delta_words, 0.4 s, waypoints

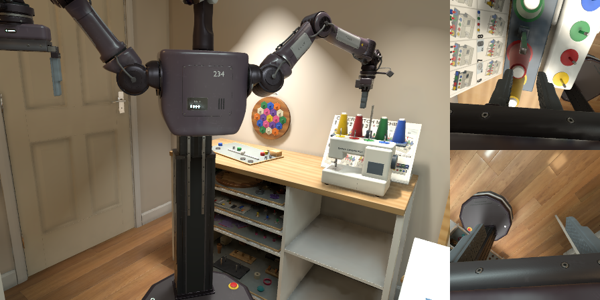R -398 50 620, 0 100 0, -96 0 -27, 110. L 633 140 1406, -1 100 0, -50 0 -87, 32. Base. Camera 1251, 1 25 97, 100 -3 0

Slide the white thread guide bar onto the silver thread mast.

R right 0 tipaway 0 L right 0 B500500551
